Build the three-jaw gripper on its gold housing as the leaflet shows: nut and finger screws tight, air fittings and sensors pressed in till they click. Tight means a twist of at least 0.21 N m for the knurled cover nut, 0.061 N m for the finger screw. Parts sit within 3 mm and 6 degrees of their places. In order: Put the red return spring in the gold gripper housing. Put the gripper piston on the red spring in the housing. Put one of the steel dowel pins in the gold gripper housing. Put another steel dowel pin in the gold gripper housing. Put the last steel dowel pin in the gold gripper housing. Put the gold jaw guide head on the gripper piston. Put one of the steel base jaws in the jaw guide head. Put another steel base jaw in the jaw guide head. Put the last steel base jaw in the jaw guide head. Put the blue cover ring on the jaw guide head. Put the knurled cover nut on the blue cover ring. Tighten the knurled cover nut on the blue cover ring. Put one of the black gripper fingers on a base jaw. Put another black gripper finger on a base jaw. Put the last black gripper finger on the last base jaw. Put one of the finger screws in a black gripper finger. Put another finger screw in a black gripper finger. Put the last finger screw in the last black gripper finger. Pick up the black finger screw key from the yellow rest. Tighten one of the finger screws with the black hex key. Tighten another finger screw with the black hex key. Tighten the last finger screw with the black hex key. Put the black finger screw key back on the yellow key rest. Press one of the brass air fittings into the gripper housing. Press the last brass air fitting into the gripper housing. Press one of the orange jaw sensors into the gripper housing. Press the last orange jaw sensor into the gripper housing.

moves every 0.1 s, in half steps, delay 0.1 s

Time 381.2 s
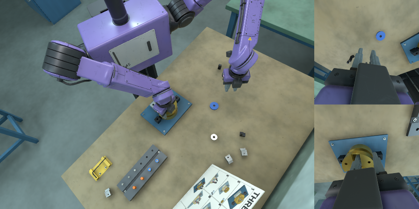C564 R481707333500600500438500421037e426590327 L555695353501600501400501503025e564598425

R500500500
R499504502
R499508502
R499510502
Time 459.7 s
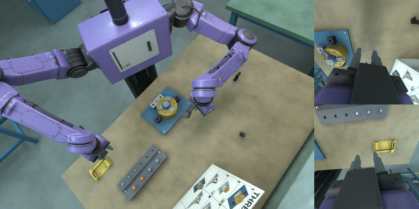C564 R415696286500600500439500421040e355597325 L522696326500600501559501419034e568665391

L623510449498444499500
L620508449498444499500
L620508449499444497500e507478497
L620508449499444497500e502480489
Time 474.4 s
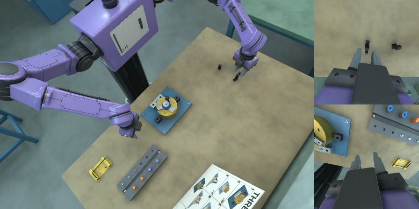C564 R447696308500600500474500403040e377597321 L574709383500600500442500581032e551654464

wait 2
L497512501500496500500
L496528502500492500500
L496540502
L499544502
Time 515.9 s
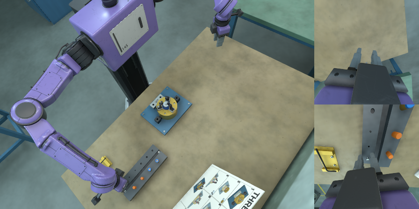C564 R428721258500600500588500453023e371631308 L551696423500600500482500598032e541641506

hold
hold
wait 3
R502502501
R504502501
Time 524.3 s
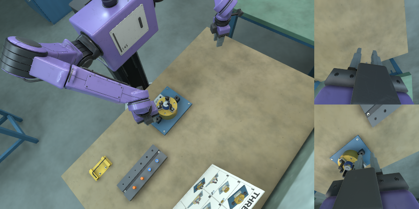C564 R459694316501600500405501470023e396584329 L551696423500600500482500598032e541641506

R388526433499554502500
R388526433499554502500e445502506
R388528433499554502500
R388528433499554502500
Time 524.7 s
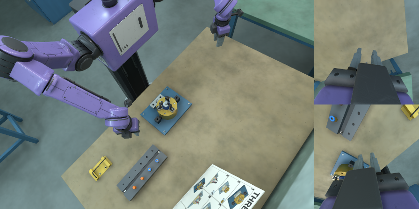C564 R440699304501600501400501503023e386584330 L551696423500600500482500598032e541641506

R387528432501554503500
R387526432501554503500e492496509
R387526432499554502500e513492506
R387524432499554502500e528492502
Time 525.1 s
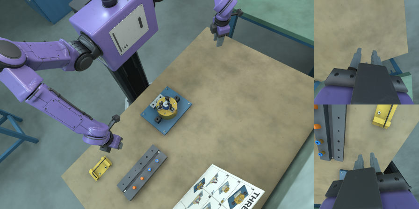C564 R422703294501600501405500531023e381585330 L551696423500600500482500598032e541641506

R388526433499554502500e528502490
R395530434499552502500e518514478
R413546447499542502500
R438560462499528502500
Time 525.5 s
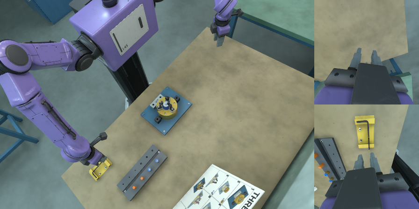C564 R401709281501600501422500563023e385587327 L551696423500600500482500598032e541641506

R465562481499516502500
R486552493
R498530499
hold
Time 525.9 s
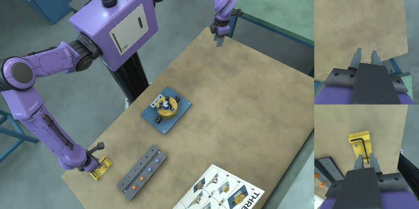C564 R397719278500600501427500568023e385592322 L551696423501600500482500598032e541641506

hold
R500500500
hold
hold
hold
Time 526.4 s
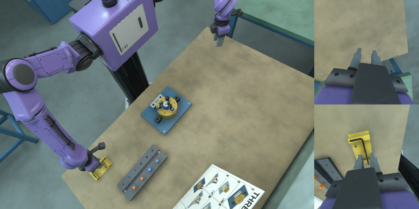C564 R397719278500600500427500568023e386593321 L551696423500600500482500598032e541641506

R500502500500498500500
R500506500
R498510499500496500500
R499510497
R499510497
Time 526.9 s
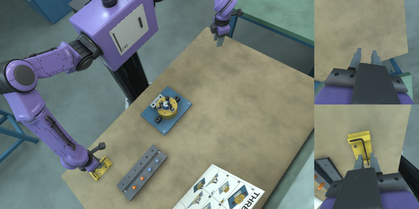C564 R397720278500600500426500567023e386594320 L551696423500600500482500598032e541641506

R499510497
R500512500
R500512500
R500510500
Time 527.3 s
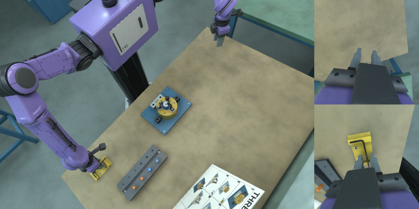C564 R397723278500600500425500566023e386596319 L551696423500600500482500598032e541641506

hold
hold
hold
R499500502500498500477
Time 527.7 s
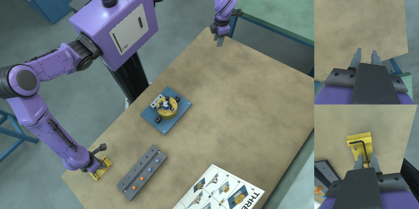C564 R397724278500600500425500566023e386596318 L551696423500600500482500598032e541641506

hold
hold
hold
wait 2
R500482500 L497498505502494501492
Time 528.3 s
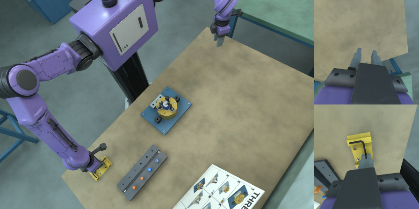C564 R397724278500600500425500566003e386596318 L551696423500600500482500598032e541641506

R503464502500498500500 L493496507506486502500
R515442513500482500500 L486492510508478503500
R529430525499464502500 L480490511511470502500
R547438535496442502500e497454547 L473488511512462504500
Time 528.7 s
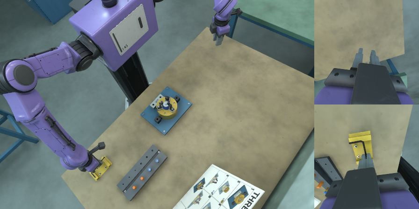C564 R398718278500600500423500564003e386592322 L550695424499600503475497597024e541641505

R557452537493426503500 L467486509514454507500
R567466537491416503500 L458484505514448507500
R570470532488414504500 L453482501515444510500
R580470528484414501500 L445480499515442510500
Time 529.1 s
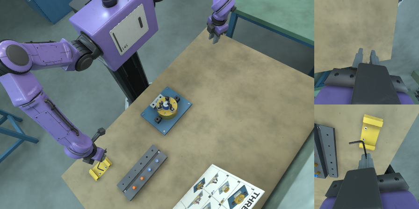C564 R409708285499600495402500520003e387583331 L543692425493599511447487584024e543640503

R587470529484414499500e506480526 L443478495515442513500
R596468530482414495500e499484523 L436478490514442515500
R605466531481414492500e495488518 L435476485513442516500
R615464538481414489500e493490514 L431474477511442520500
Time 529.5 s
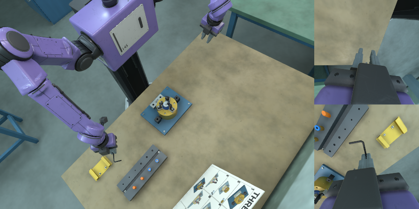C564 R422703290504599486404500473003e388580334 L535689425483597515424477562024e544639500

R623462544482414488500e487496508 L430472471510442521500
R629460555483414483500 L431470462508442520500
R634458566485414480500 L431470455507442522500e509498480
R636456582487414476500 L434468447504442522500e509500477
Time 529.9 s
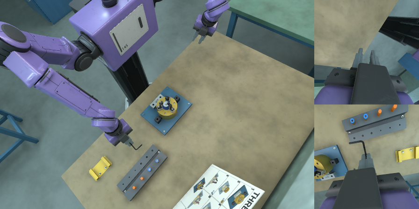C564 R447696299522596481436500423003e386580336 L521683419465593511410463525024e546636496

R634456595490414476500 L437468440501442523500e508504481
R629454609494414474500 L443466431499442523500
R624452620497414473500 L449466426497442522500
R613448632501414474500 L458464420495442521500
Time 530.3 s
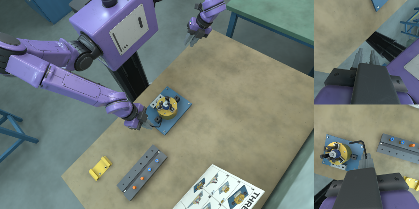C564 R470688317543590493485499401003e383586329 L510678408451587497413451493024e548636492

R601448643505414475500 L464464415494442520500
R585446651510414475500 L474466411492442519500
R569450654511414476500 L481468411489442516500
R551462652514416480500 L491474414488442514500
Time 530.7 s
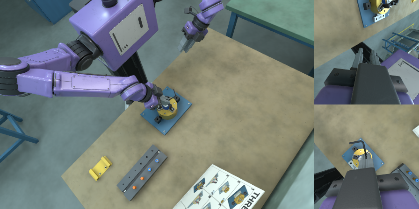C564 R486680339551584516531499405003e384594320 L504672395446582479425442468024e549635489

R534480640514424483500 L498482418488446514500e504502483
R523510604516446484500 L504494430488454511500e504506488
R517536563515470486500 L505504443489464509500e504514491
R513544531514490490500e524548475 L501508460490476508500e502510497
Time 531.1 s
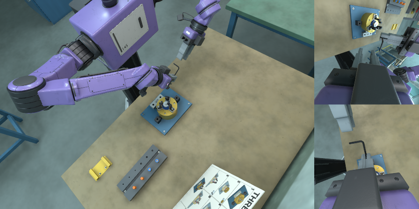C564 R494676364546577545571499429003e394605312 L503669381450576457444435450024e550635485

R509538516510498492500 L498510474491486506500
L499506487
R502508504
hold
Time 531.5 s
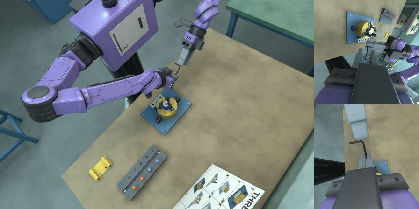C564 R496682368547571552574500433003e398612308 L503670375452571449452430447024e550636484

R500502500 L500500500
hold
hold
hold
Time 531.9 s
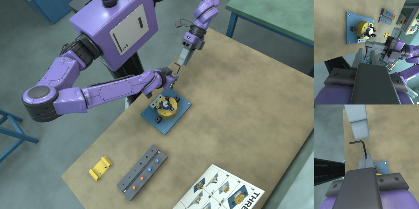C564 R496683368547571552574500433003e398612308 L503670375453571448452430447024e550636484

L495506497
L490514490499500502500
L483522486
L481524482
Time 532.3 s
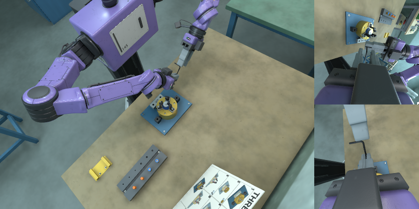C564 R496683368547571552574500433003e398612308 L502672374452571448453429447024e550637483

L483522483
R500500500501500498500 L486518488497500501500
L492512494
hold
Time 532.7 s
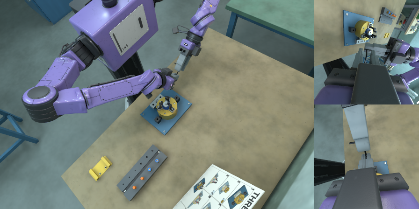C564 R496683368548571552574500433003e398613308 L499676371452570447453429448024e551638480

L498500499
hold
hold
L500500500500500500476
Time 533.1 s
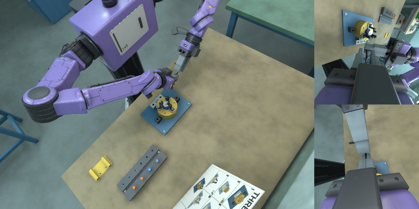C564 R496683368548571552574500433003e398613308 L498676371452570447453428448024e551638480

hold
hold
hold
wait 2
R500500500500500500517
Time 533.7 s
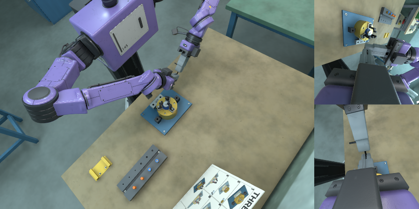C564 R496683368548571552574500433003e398613308 L498676371452570447453428449003e551638480

hold
hold
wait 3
R491488492
R480474479
